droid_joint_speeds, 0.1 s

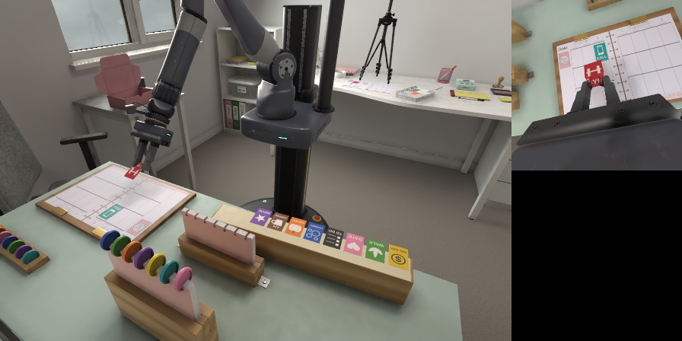R joints 31 47 102 105 20 47, 542 -202 889, 65 0 -76, 4 -100 3, 26. Torso joints 541. Base. Camera 977 420 1293, -74 -41 -53, -48 88 -1

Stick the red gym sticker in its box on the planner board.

[0.08, 0.09, -0.16, -0.41, 0.01, 0.35, 0.76, -0.001, 0.000, 0.000, 0.00]
